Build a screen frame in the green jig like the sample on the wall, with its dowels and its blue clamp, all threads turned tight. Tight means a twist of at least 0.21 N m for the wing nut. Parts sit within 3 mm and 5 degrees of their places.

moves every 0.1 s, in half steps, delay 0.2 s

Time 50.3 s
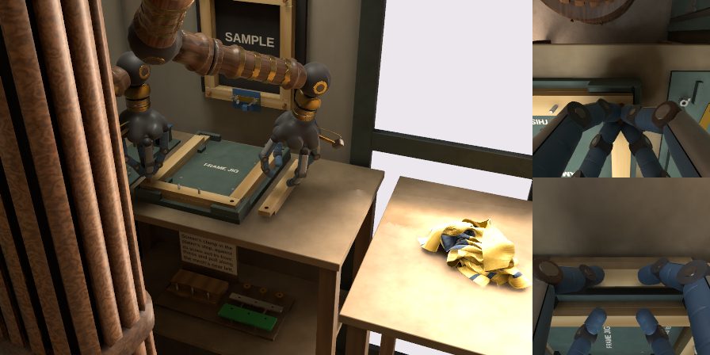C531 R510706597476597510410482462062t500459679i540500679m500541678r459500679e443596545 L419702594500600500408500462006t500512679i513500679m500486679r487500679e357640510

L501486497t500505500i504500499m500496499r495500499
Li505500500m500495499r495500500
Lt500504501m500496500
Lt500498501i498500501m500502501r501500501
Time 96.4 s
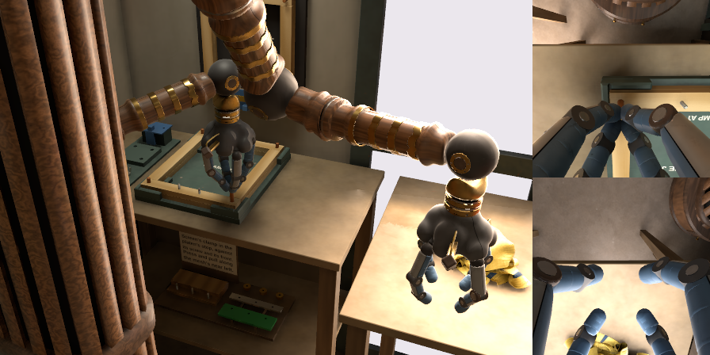C531 R580688459500600500463500593065t500458679i542500679m500542679r458500679e500618526 L476699570500600500407500463002t500511680i511500681m500489681r488500680e382640525

L497518499i491501495
L497532499t500492496i488501494m500513494r513500494
L495542498m500512494
L493548499
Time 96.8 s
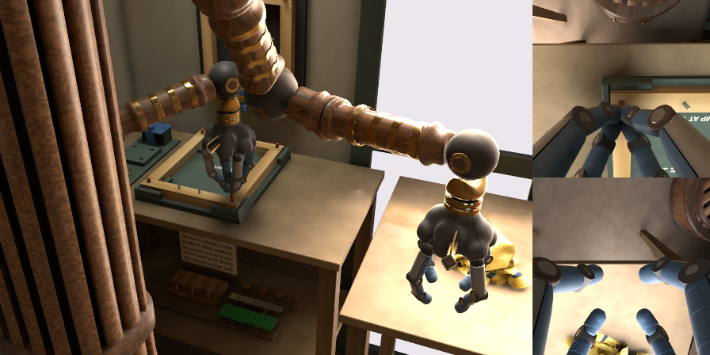C531 R580688459500600500463500593065t500458679i542500679m500542679r458500679e500618526 L476700570500600500407500463000t500510680i510500680m500490680r489501680e382640525

L493542499i488500494
L493534499
L492526497
hold
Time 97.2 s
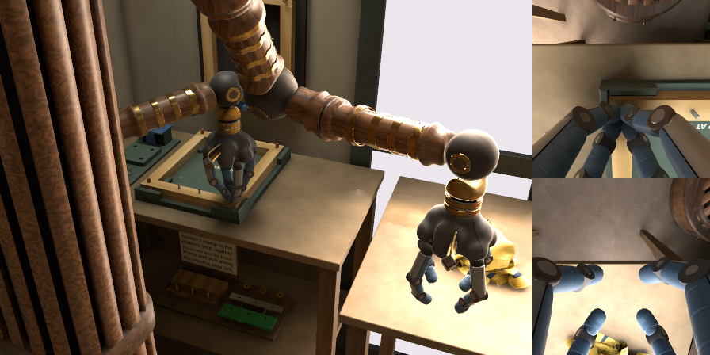C531 R580688459500600500463500593065t500458679i542500679m500542679r458500679e500618526 L476706570501600500407500463000t500510680i510499680m500491680r490500681e382640525

hold
L492518497
L492506497
L491480500
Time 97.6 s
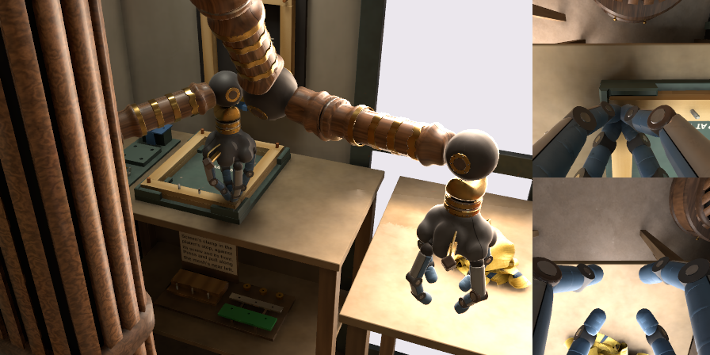C531 R580688459500600500463500593065t500458679i542500679m500542679r458500679e500618526 L476706570501600500407501463000t500510680i510499681m500490680r490500681e382640525

L487456506500498500500t500494497i491500495m500509495r509500495
L476452529500492500500t500498499i496500498m500504498r504500497
L460466551500486500500t500501499i501500499m501499499r500500498
L448484570500484500500t500506499i505500498m501495498r496500498
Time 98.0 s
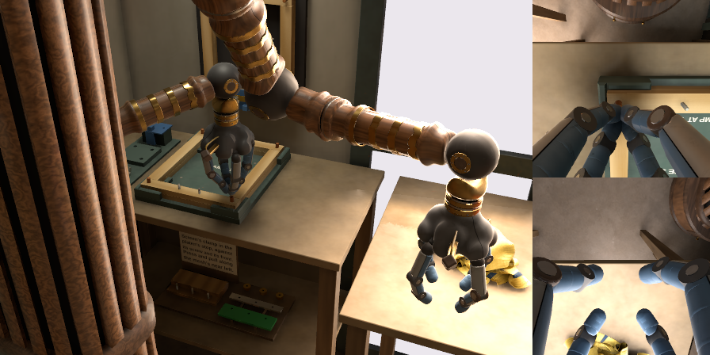C531 R580688459500600500463500593065t500458679i542500679m500542679r458500679e500618526 L473699573500600500408500460001t500510680i511500681m499489681r488500681e381641525

L441496582500482500500t500512500i510500498m501490498r491500498
L438500585498480501500t500515500i513500499m500486499r487500499
L438500585500478500500t500510500i511500500r489500500
L438498585501478502500t500504499m500493500r493500500
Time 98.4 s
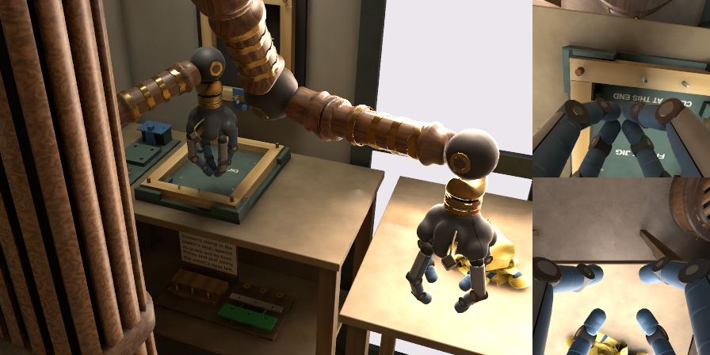C531 R580688459500600500463500593065t500458679i542500679m500542679r458500679e500618526 L463697588501600499414500450016t500519680i517500679m500484679r483500679e380641526

L435498584501480502500
L438498585503480501500
L438500585503480501500
L436500586500480500500
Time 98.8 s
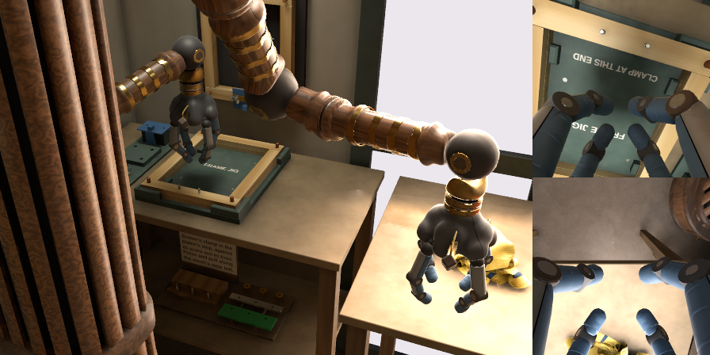C531 R580688459500600500463500593065t500458679i542500679m500542679r458500679e500618526 L450697607500600499423500436031t500525679i525500679m500474679r474500679e381640529

L438498585500480500500e524494533
L438498585503478501500e527492536
L440498585503480501500
L438498585501480502500
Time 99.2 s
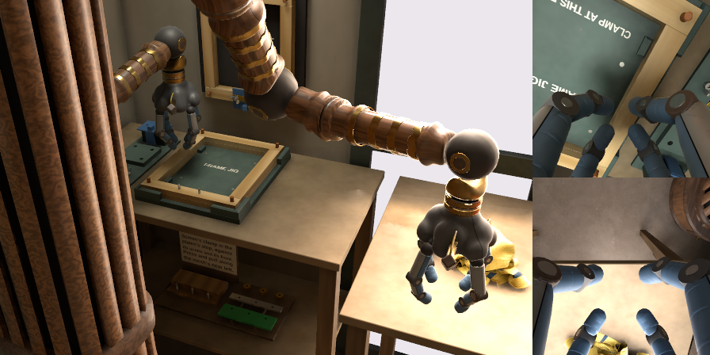C531 R580688459500600500463500593065t500458679i542500679m500542679r458500679e500618526 L436697626501600499434499425031t500525679i525500679m500474679r474500679e384639536

L437500584501478502500
L438498585503478501500
L438498585503480501500
L441498582503482501500
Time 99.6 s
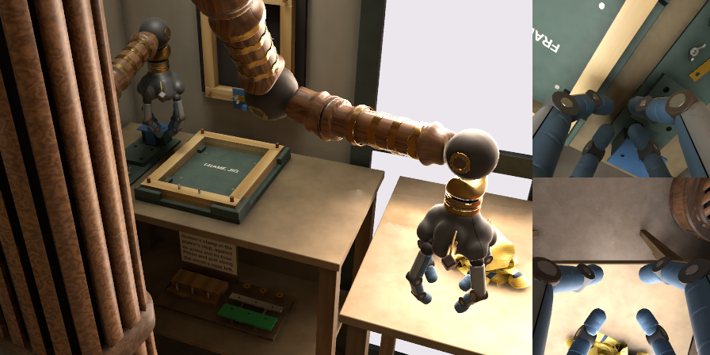C531 R580688459500600500463500593065t500458679i542500679m500542679r458500679e500618526 L423697645500600498447499415031t500525679i525500679m500474679r474500679e390636546

L445498573503482501500
L460498551503486501500
L478498528
L492496510503498501500
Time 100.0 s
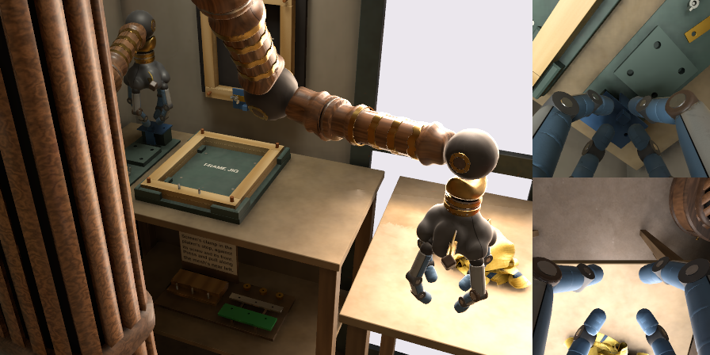C531 R580688460500600500463500593065t500458679i542500679m500542679r458500679e500618526 L410697663501600499460499408031t500525679i525500679m500474679r474500679e393631561

L498498501
hold
L499500498500500500500
L499498498
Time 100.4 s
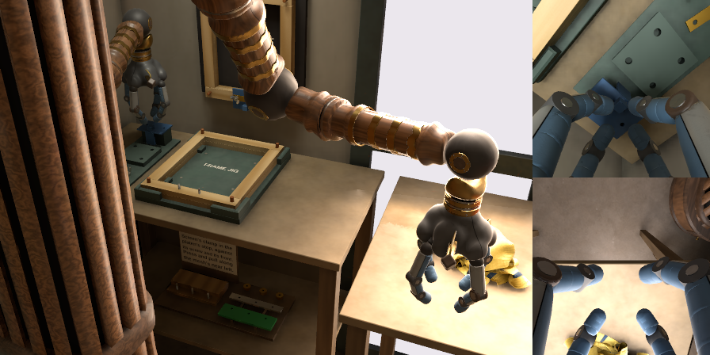C531 R580688459500600500463500593065t500458679i542500679m500542679r458500679e500618526 L409697665500600499461500408031t500525679i525500679m500474679r474500679e393630562

L499498498
L499502498
L499512498
L499522498
L499530498
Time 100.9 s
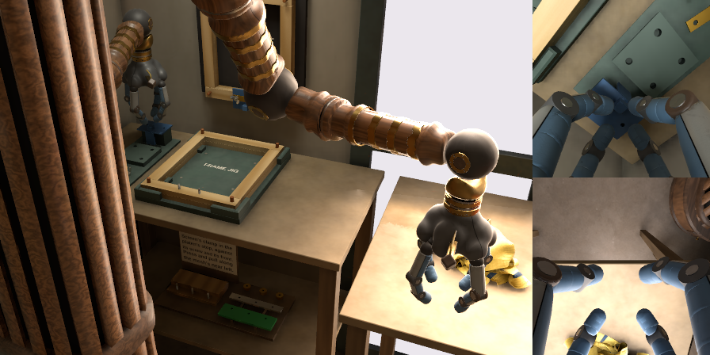C531 R580688459500600500463500593065t500458679i542500679m500542679r458500679e500618526 L409697665500600499461499408031t500525679i525500679m500474679r474500679e393630562

L499532498t500497500i497500500m500503500r503500500
L499522498t500495500i495500500m500505500r505500500
L499510498t500495500i495500500r505500500
Lt500495500i494500500m500505500r506500500
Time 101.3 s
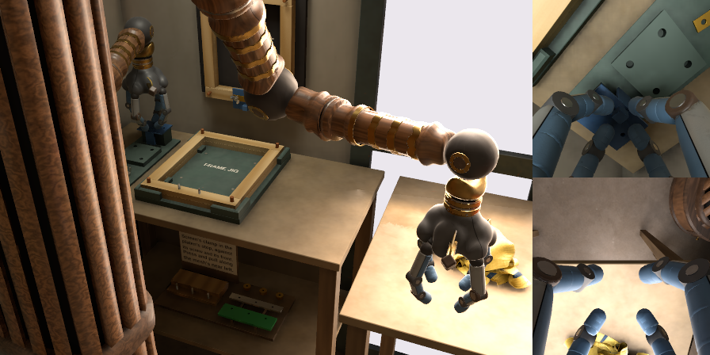C531 R580688459500600500463500593065t500458679i542500679m500542679r458500679e500618526 L409703665500600499461499408031t500525679i525500679m500475679r474500679e393630562

Lt500495500i494500500m500505500r505500500
Lt500495500i494500500m500505500r505500500
Lt500495500i494500500m500505500r506500500
Lt500495500i494500500m500501500r506500500
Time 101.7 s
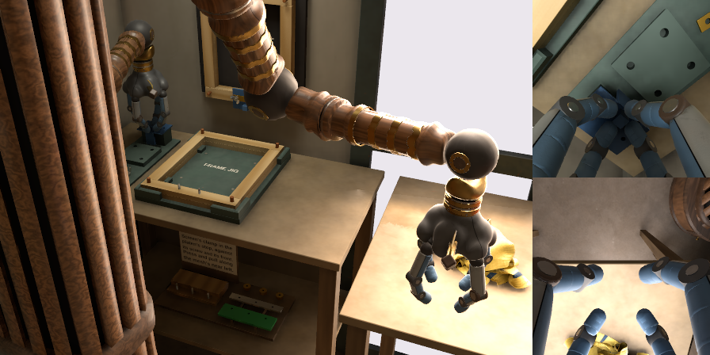C531 R580688459500600500463500593065t500458679i542500679m500542679r458500679e500618526 L409704665500600499461499408018t500518679i519500679m500480679r481500679e393631562

Lt500499499i497500498m500503498r503500498
Lt500495496i491500494m500510494r509500494
Lt500490494i484500490m500517491r515500490
Lt500488493i481500488m500519489r519500489
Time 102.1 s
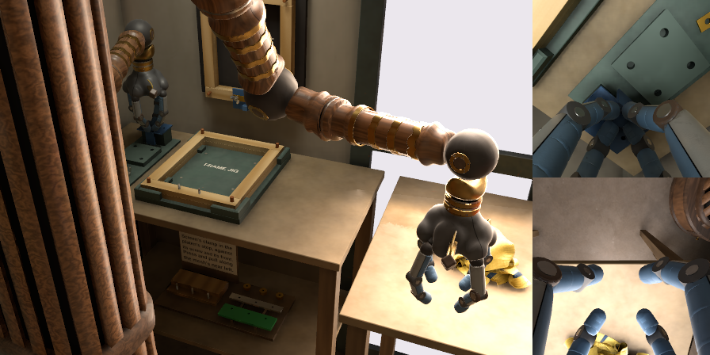C531 R580688459500600500463500593065t500458679i542500679m500542679r458500679e500618526 L409704665500600499461500408013t500515680i515500681m500482680r483500680e393631562

L499492498m500518490
L498482496i482500489
L502460490
L506440480
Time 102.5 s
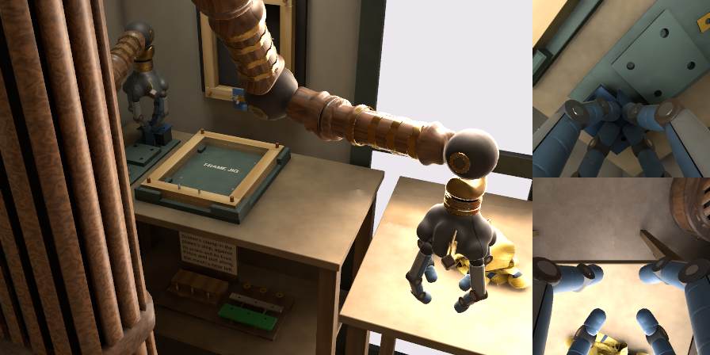C531 R580688460500600500463500593065t500458679i542500679m500542679r458500679e500618526 L409704665500600499461499408010t500514678i514500679m500484679r484500679e393631562

L517434455
L526444431
L532466415
L535486407
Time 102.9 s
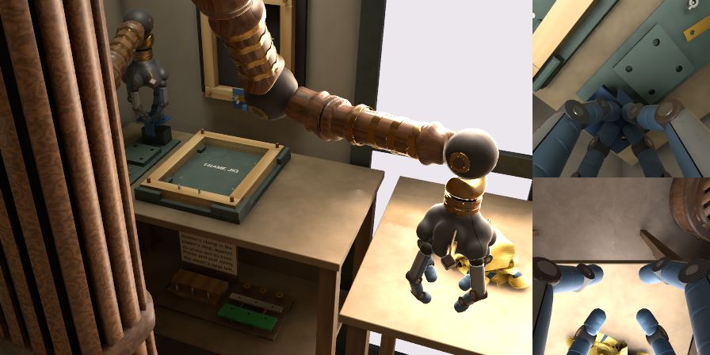C531 R580688460500600500463500593065t500458679i542500679m500542679r458500679e500618526 L411693660500600500461500408010t500514678i514500679m500484679r484500679e392633558

L537496406
L535500407
L535500407
L537500406
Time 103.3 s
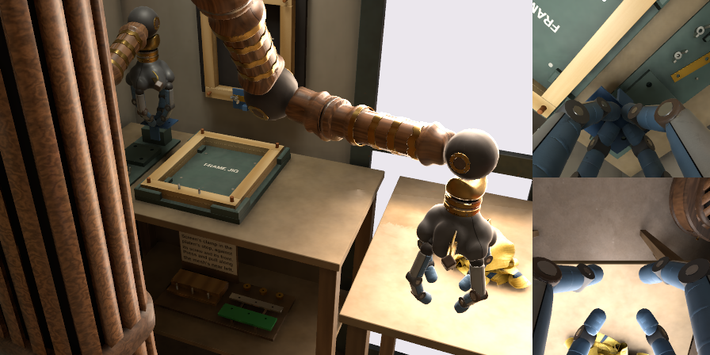C531 R580688459500600500463500593065t500458679i542500679m500542679r458500679e500618526 L419689641500600500461500408010t500514678i514500679m500484679r484500679e387638543

L535500407
L535500407
L535500407
L535498407
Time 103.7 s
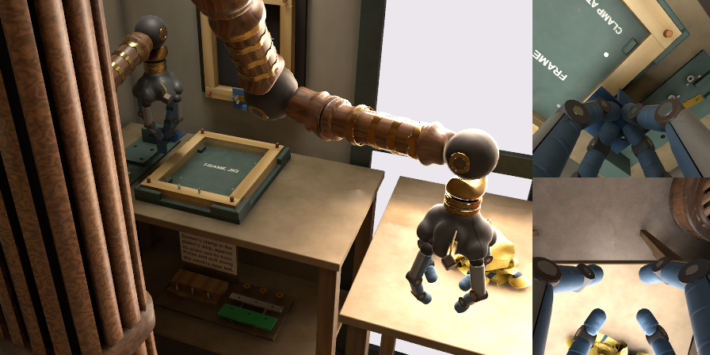C531 R580688459500600500463500593065t500458679i542500679m500542679r458500679e500618526 L427689620500600500461500408010t500514678i514500679m500484679r484500679e378640530

L536498409
L536500409
L535500407
L534500410
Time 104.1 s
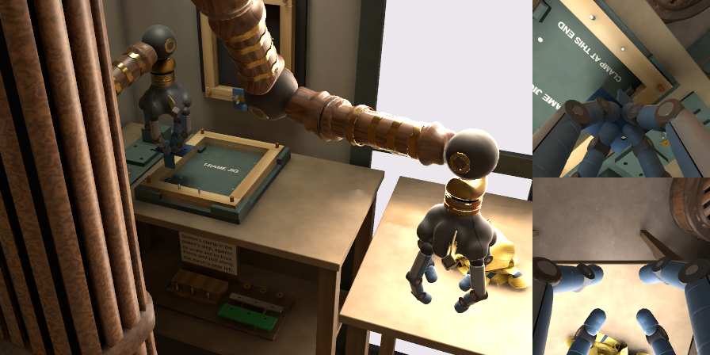C531 R580688459500600500463500593065t500458679i542500679m500542679r458500679e500618526 L435689600500600500461500408010t500514678i514500679m500484679r484500679e370641521

L530508421
L524520436
L513536461
L503548483
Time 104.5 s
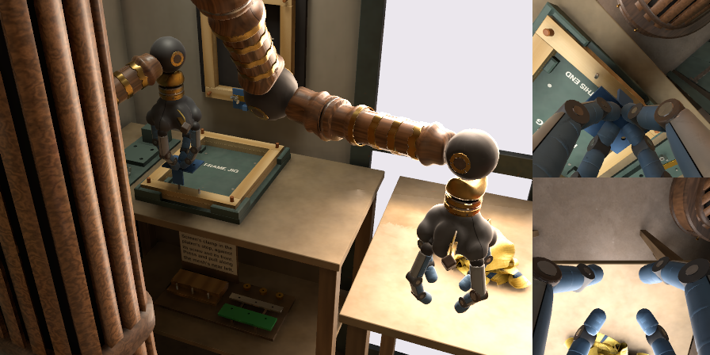C531 R580688459500600500463500593065t500458679i542500679m500542679r458500679e500618526 L443690581500600500461500408010t500514678i514500679m500484679r484500679e364641516

L498540495
L497522499
L498508501e496500506
hold
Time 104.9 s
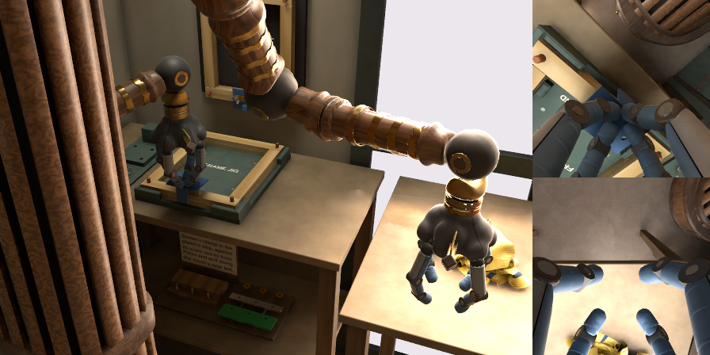C531 R580688459500600500463500593065t500458679i542500679m500542679r458500679e500618526 L445699575500600499461499408010t500514678i514500679m500484679r484500679e362640514

hold
hold
L497500499502500499500
L499502498504500500500
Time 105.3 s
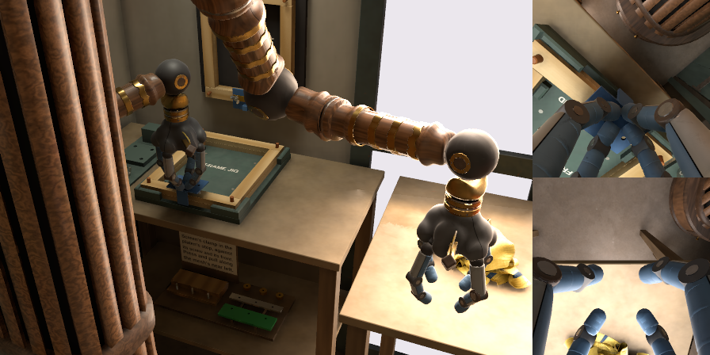C531 R580688459500600500463500593065t500458679i542500679m500542679r458500679e500618526 L445701576500600499461499408010t500514678i514500679m500484679r484500679e361640515

L499504498504500500500
L498504501504500498500
L498508501
L497512499
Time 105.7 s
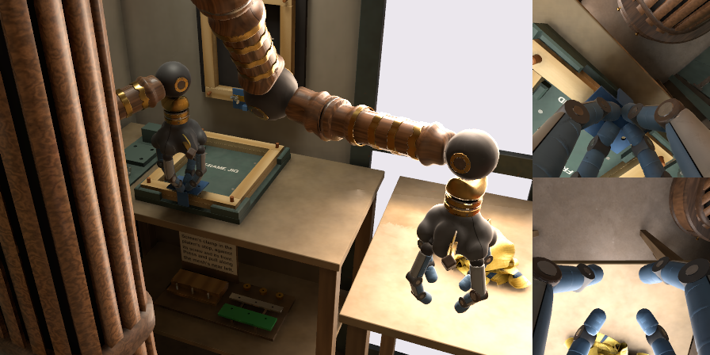C531 R580688459500600500463500593065t500458679i542500679m500542679r458500679e500618526 L445702576500600502461502408010t500514678i514500679m500484679r484500679e360640514

L497514499
L497514499i482499490r518499489
L497512499
L497508499
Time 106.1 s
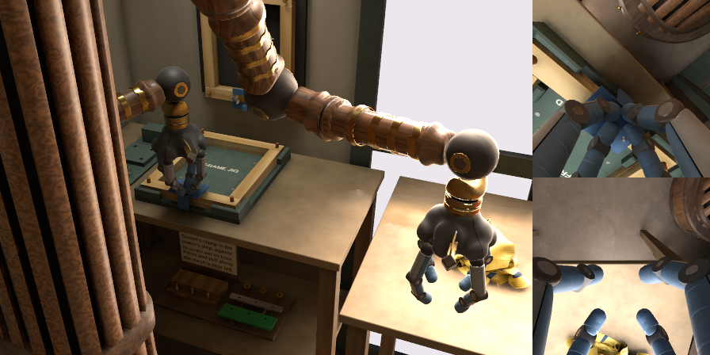C531 R580688459500600500463500593065t500458679i542500679m500542679r458500679e500618526 L445705576500600502461502408010t500514678i514500679m500484679r484500679e360640514

hold
hold
L497500499t500492495i486499492m500513492r514500492
Lt500497499i495500498m500505498r505500498
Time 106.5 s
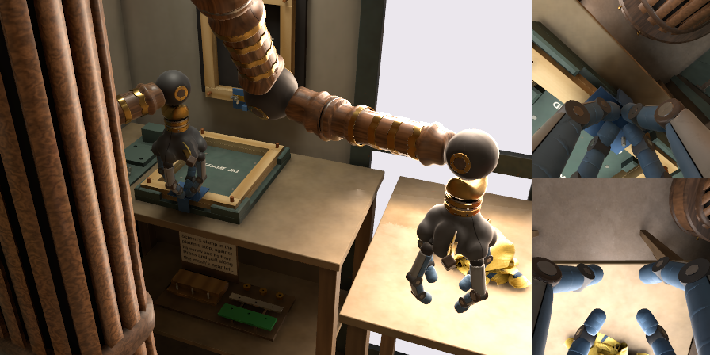C531 R580688459500600500463500593065t500458679i542500679m500542679r458500679e500618526 L445707576501600502461502408010t500514678i514500679m500484679r484500679e360640514

L497498499t500501500i501500500m500499500r499500500
Lt500501500i501500500m500499500r499500500
Lt500502499i502500499m500498499r498500499
Lt500502499i502500499m500498499r498500499
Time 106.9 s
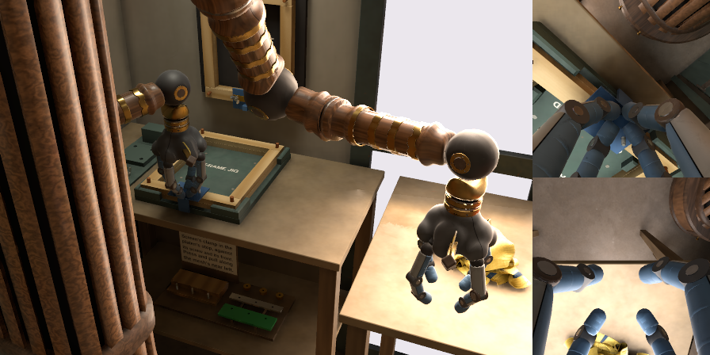C531 R580688459500600500463500593065t500458679i542500679m500542679r458500679e500618526 L445706576501600502461502408013t500515679i516500679m500482679r483500679e360640514

Lt500506500i507500500m500494500r494500500
Lt500509500i509500500m500492500r492500500
Lm500494500r494500500
Lt500504500m500497500
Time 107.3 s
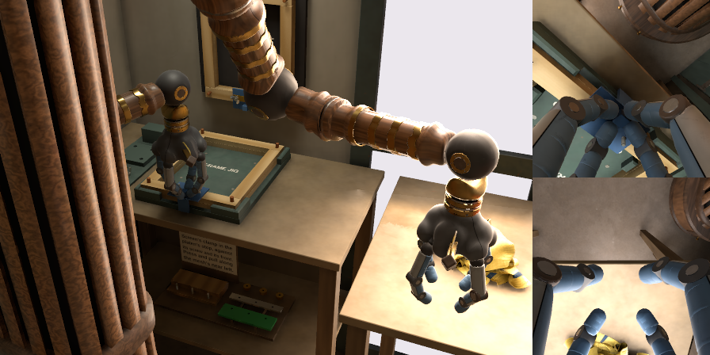C531 R580688459500600500463500593065t500458679i542500679m500542679r458500679e500618526 L445707576501600502461502408021t500520678i520500679m500479678r479500679e360640514

hold
hold
L497496499
L496482500
L490470507500504500500
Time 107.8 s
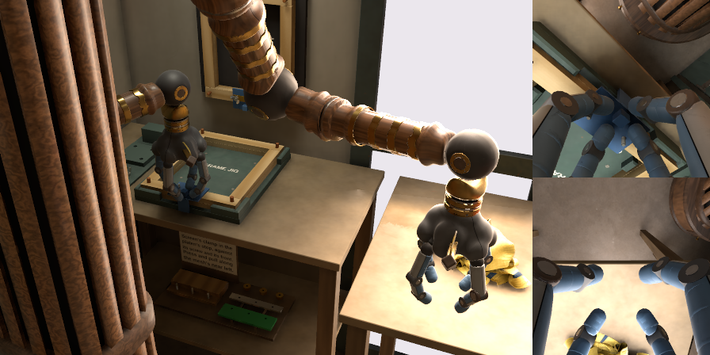C531 R580688459500600500463500593065t500458679i542500679m500542679r458500679e500618526 L445707576501600502461502408031t500526678i526500679m500474678r475500678e360640514

L472464521500514500500
L453466537500522500500
L437480551499530503500
L428492559499536503500t500504500i504500500m500496500r496500500
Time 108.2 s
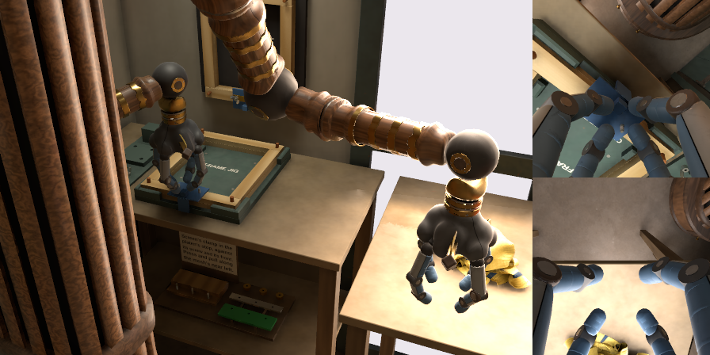C531 R580688459500600500463500593065t500458679i542500679m500542679r458500679e500618526 L443701578501600502457502410031t500526678i526500679m500474678r475500678e359640514

L425498563500536500500t500507500i507500500m500493500r493500500
L425500563500536500500
L426500560501536502500
L428498559501536502500
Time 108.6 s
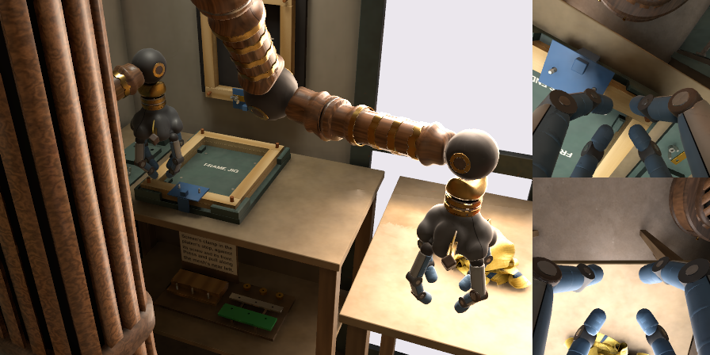C531 R580688459500600500463500593065t500458679i542500679m500542679r458500679e500618526 L426698592501600501433502426041t500530678i530500679m500470678r470500678e357640513

L427500562501536502500
L427502562501538502500
L426508560501538502500
L426518560501536502500
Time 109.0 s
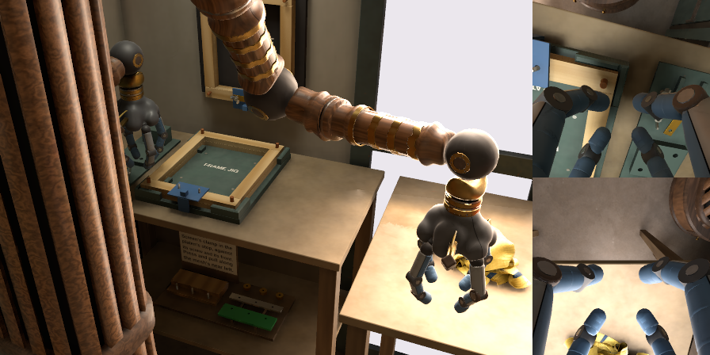C531 R580688459500600500463500593065t500458679i542500679m500542679r458500679e500618526 L412698604501600501417501445045t500532678i533500679m500468678r468500678e358640515

L430538558500534500500
L438550552500530500500
L457542535503522501500
L475526518503512503500
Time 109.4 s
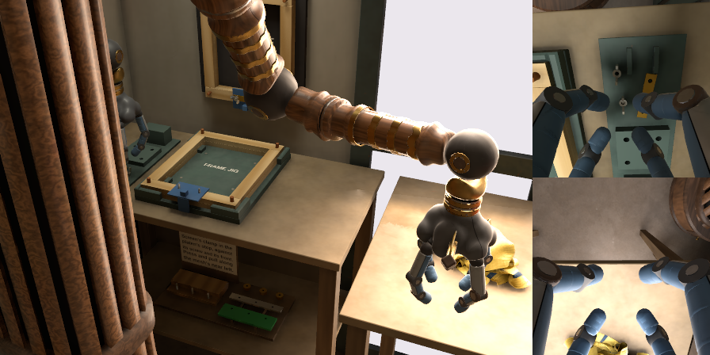C531 R580688459500600500463500593065t500458679i542500679m500542679r458500679e500618526 L396703618501600499405501470045t500532678i533500679m500468678r468500679e362641520

L487510506
L498502501503502501500
hold
hold
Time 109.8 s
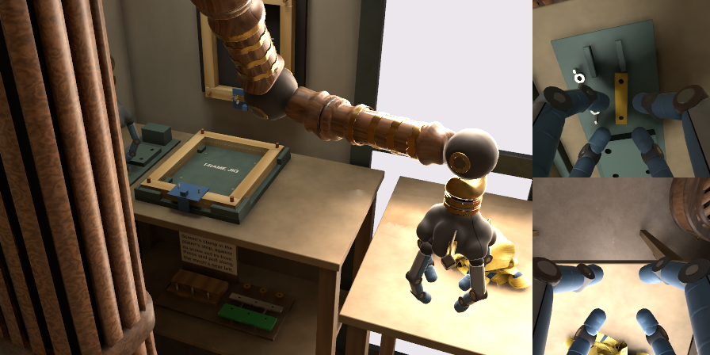C531 R580688460500600500463500593065t500458679i542500679m500542679r458500679e500618526 L390710623500600500402500481045t500532678i533500679m500468678r468500679e365641522

hold
hold
hold
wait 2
L499500498
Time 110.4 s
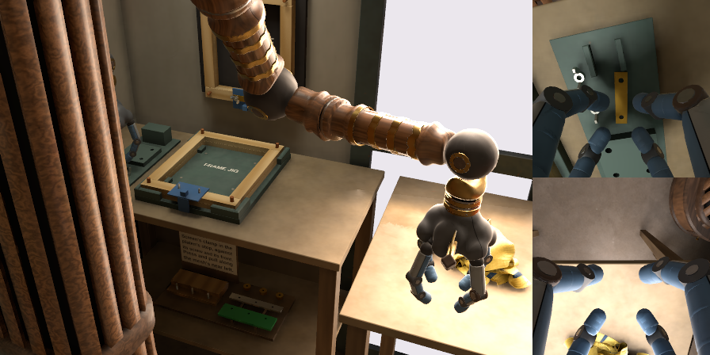C531 R580688459500600500463500593065t500458679i542500679m500542679r458500679e500618526 L390710623500600500402500481045t500532678i533500679m500468678r468500679e364641522

L499502498
L499512498500498500500
L499524498
L499530498
L499530498t500498500i498500500m500502500r502500500
L499520498500500500500t500493500i492500500m500507500r508500500
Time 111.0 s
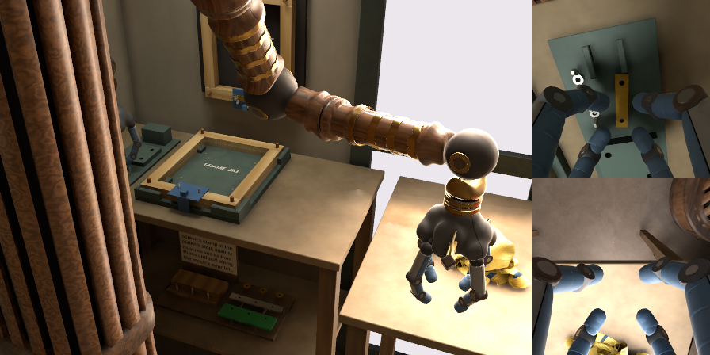C531 R580688459500600500463500593065t500458679i542500679m500542679r458500679e500618526 L390713623500600500402500480045t500532678i533500679m500468678r468500679e365641522

L499510498t500489500i488500500m500511500r511500500
Lt500489500i488500500m500511500r512500500
L497500499t500497500i498500499m500502499r502500499
Lt500497498i494500497m500506497r506500497
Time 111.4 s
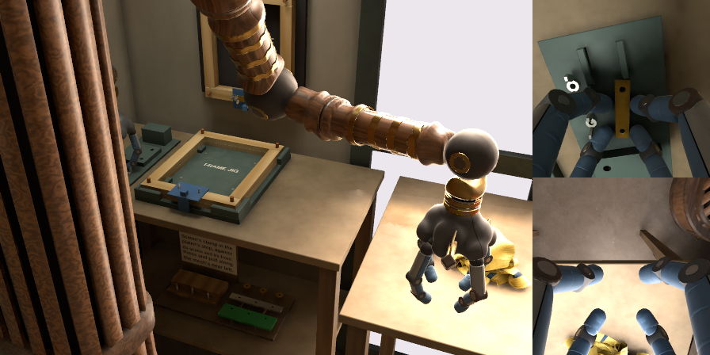C531 R580688459500600500463500593065t500458679i542500679m500542679r458500679e500618526 L390718623500600500402500480034t500526679i527500679m500473679r474500679e365641522

Lt500496498i492500497m500508497r508500497
Li492500497
Lm499506498
hold
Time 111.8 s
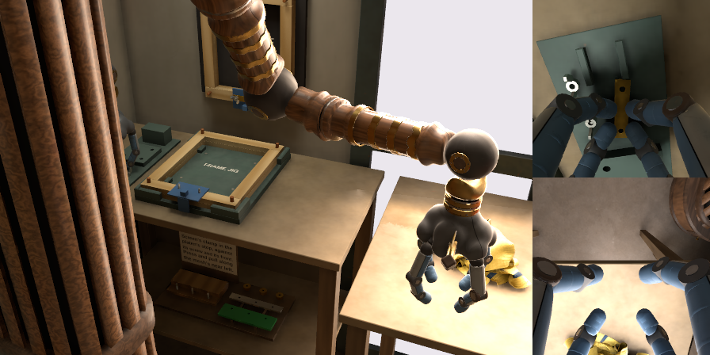C531 R580688459500600500463500593065t500458679i542500679m500542679r458500679e500618526 L390718623500600500402500480021t500520677i519500677m501480677r480501677e365641522

Lr505498497
hold
hold
L499492498
